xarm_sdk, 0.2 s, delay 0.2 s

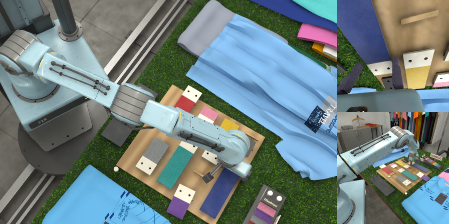R 621 397 790, 0 0 -100, -90 -44 0, 72. Base. Camera 849 3 2179, -32 22 -92, 52 85 2
arm.set_servo_cartesian([621.5, 396.9, 790.2, -179.8, -0.2, -63.8])
arm.set_gripper_position(850)
base.move(0.0, 0.0, 0.0)

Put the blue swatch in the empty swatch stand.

arm.set_servo_cartesian([623.5, 398.6, 787.9, -179.9, -0.2, -63.8])
arm.set_gripper_position(230)
